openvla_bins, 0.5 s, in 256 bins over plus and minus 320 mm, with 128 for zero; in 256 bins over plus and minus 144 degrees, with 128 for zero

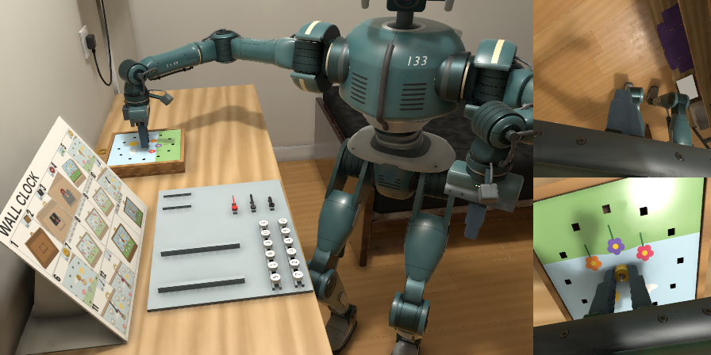R -355 -105 1417, 2 86 52, 15 51 -85, 19. L 367 95 868, 3 85 53, -83 -27 48, 0. Base. Camera 690, -3 -85 -52

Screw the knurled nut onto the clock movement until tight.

128 128 128 129 171 154 0 128 128 128 128 128 128 0 128 128 128
